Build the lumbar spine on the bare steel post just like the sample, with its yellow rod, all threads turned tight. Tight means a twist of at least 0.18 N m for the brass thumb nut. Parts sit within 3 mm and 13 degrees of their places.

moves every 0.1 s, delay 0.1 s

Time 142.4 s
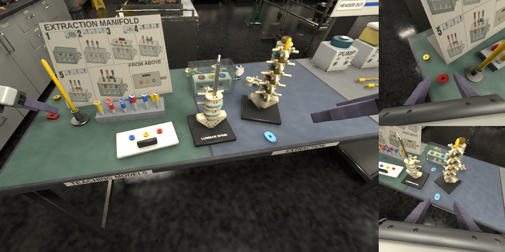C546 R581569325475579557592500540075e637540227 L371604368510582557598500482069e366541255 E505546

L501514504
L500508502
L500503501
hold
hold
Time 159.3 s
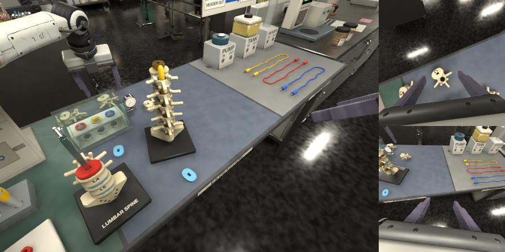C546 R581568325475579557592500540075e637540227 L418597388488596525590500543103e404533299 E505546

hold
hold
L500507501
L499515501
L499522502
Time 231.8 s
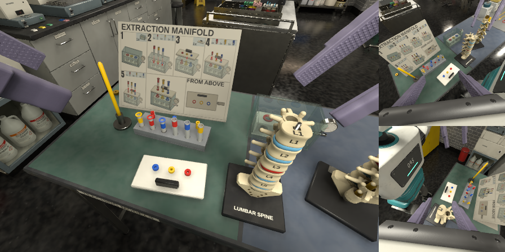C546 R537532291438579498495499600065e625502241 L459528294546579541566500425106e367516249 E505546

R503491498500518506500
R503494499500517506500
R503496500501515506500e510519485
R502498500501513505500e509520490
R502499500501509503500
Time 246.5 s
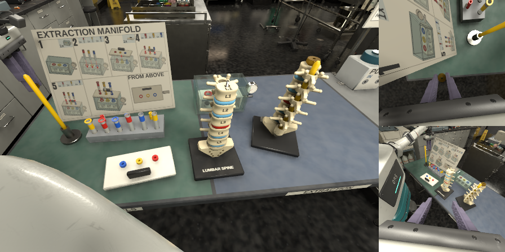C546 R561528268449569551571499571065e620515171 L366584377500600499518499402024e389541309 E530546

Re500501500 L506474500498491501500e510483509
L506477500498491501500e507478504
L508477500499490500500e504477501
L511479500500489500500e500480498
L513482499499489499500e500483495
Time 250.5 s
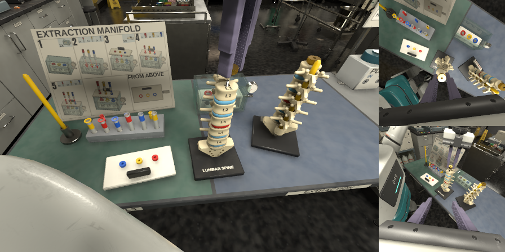C546 R561528268449569551570500571065e620515171 L518541322500600500573500569024e445481308 E530546

L500503500
hold
hold
hold
L500502501
L499505501
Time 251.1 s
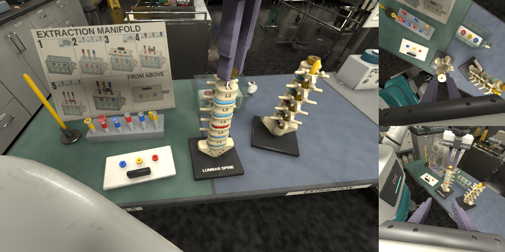C546 R561528268449569551570500571065e620515171 L518543322500600500573500569024e444481309 E530546

L499506500500500501500
L500504500
L500503500
L500503500
L500503500
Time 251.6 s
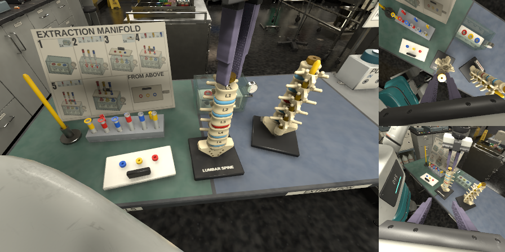C546 R561528268449569551570500571065e620515171 L518545322499600500573500569024e445482309 E530546

L500503500
L500502500
L500502500
hold
hold
L500501500500523500500
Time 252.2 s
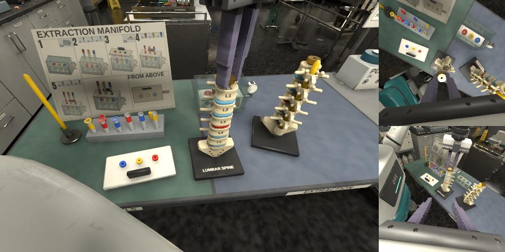C546 R561528268449569551570499571065e620515171 L518546322500600500573500569024e444482310 E530546

L500501500500546500500
L500500500500553500500
L501500500500554500500e499511510
L501500500500554500500
L501500500500554499500
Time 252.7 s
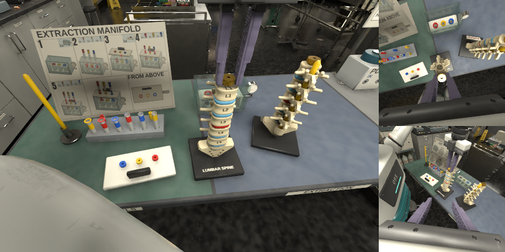C546 R561528268449569551570499571065e620515171 L518546322500600501600500491024e444488314 E530546

L501500500499554500500
L501501500500554500500e501511508
L501502500500554499500
L501502500499554500500
L500502500499554500500
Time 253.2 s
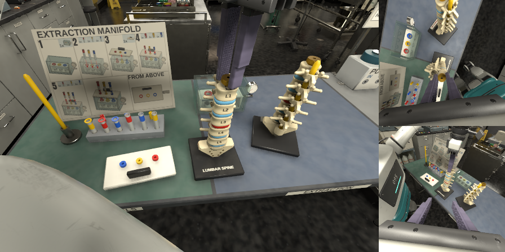C546 R561528268449569551570499571065e620515171 L518546322500600501544500410024e445494320 E530546

L500502500500553500500e501510506
L500502500500553500500
L500502500499554500500
L500502500500554500500e500503501
L500502500500554500500e500500500
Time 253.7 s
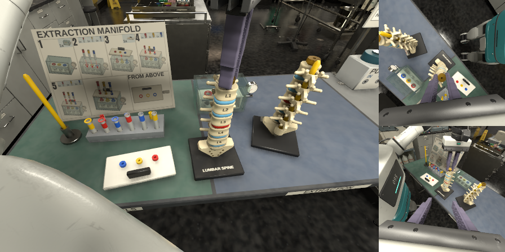C546 R561528268449569551570499571065e620515171 L518546322500600500446500416024e446501323 E530546

L500502500500554500500e500500500
L500502500500554500500e500500500
L500502500500554501500e500498499
L500502500500554501500e500499500
L500502500500554500500e500501501
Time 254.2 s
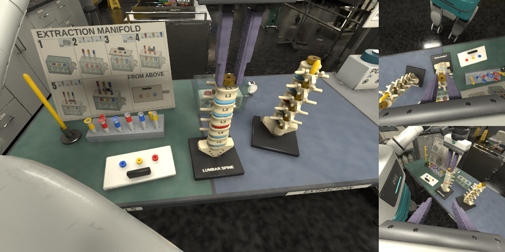C546 R561528268449569551570499571065e620515171 L518547322500600500400500502024e446500323 E530546

L500502500500554500500e500500500
L500502500500554500500
L500502500500554500500e502507503
L500502500500554500500
L500502500500551500500
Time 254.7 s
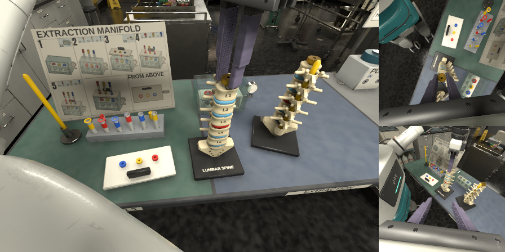C546 R561527268449569551570500571065e620515171 L518546322500600500450500586024e446501324 E530546

L500502500500532500500
hold
hold
hold
L500502500500500500512
hold
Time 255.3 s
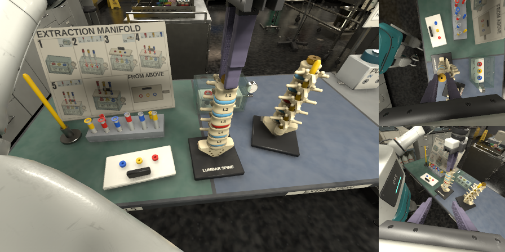C546 R561527268449569551570499571065e620515172 L518546322500600500486500599024e447504325 E530546

hold
hold
hold
hold
L500500500500488500500
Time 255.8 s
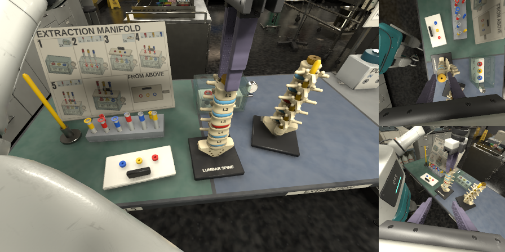C546 R561527268449569551570500571065e620515171 L518547322500600500486500599036e447505325 E530546

L500499500500466500500e498490496
L500499500500452500500
L500498500500448500500
L500499500500447500500e498488493
L501499500500447500500
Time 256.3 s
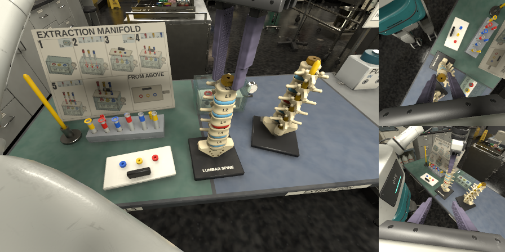C546 R561528268449569551570499571065e620515171 L518547322500600500424500564036e446501324 E530546

L500499499500448500500
L500500500500448500500e498489493
L500500500500447500500
L501500500500447500500
L500500500500447500500e497488492
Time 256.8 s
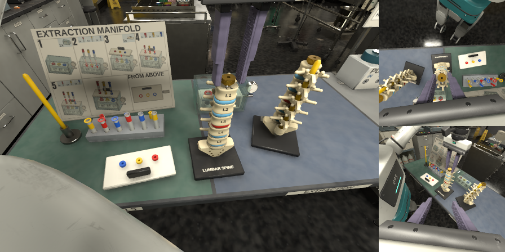C546 R561527268449569551570500571065e620515171 L518546322500600500402500480036e445494320 E530546

L500500500500447499500
L500500500500448499500
L500500500500448500500e499488490
L500499500500447500500
L500499500500447500500
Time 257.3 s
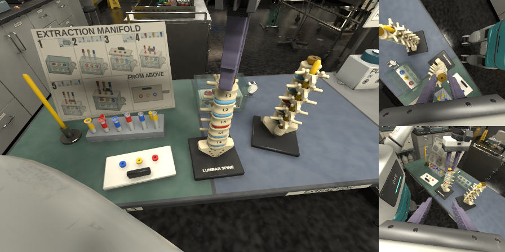C546 R561528268449569551570500571065e620515171 L518546322500600500474500404036e444488315 E530546

L500500500500448500500e500487488
L500500500500448500500
L500500500500447500500
L500500500500447500500e502487486
L500500500500447500500
